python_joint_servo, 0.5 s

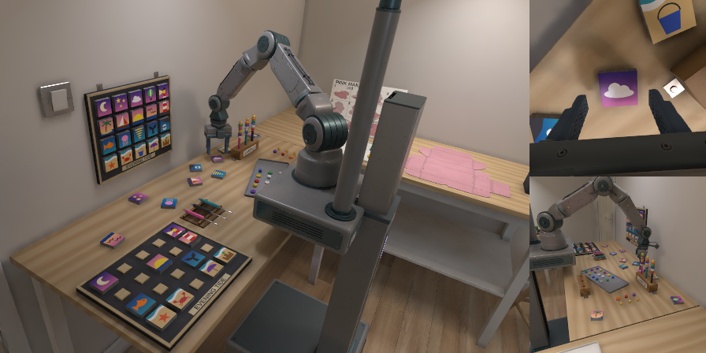R joints 30 55 17 92 -23 37 36, 589 -176 849, 0 0 -100, -60 -80 0, 70. Torso joints 592. Base. Camera -259 1006 1536, 40 -78 -48, -86 -50 9
arm.servo_j([0.528, 0.958, 0.296, 1.604, -0.405, 0.643, 0.625])
arm.gripper.move(0.070)
torso.move(0.592)
base.move(0.000, 0.000, 0.000)

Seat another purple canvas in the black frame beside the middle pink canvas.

arm.servo_j([0.521, 0.973, 0.287, 1.606, -0.411, 0.619, 0.630])
